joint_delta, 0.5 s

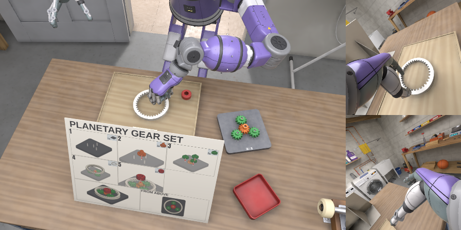R joints 57 82 16 144 -121 90 -53, 464 -307 275, 74 40 -53, 48 -88 0, 96, tips 15 -12 123, 21 106 124, 4 106 125, -13 107 122. L joints 114 36 -73 107 68 -68 24, 550 20 65, 5 1 -100, -70 71 -2, 28, tips 15 -17 125, 15 -76 126, 7 -44 74, -10 -40 66. Torso joints 311. Base. Camera 1100 215 905, -50 -14 -85, -27 96 0

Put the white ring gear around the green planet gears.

R500498502500500500498500 L494420491446480490535499t500500500m500500500r500500500
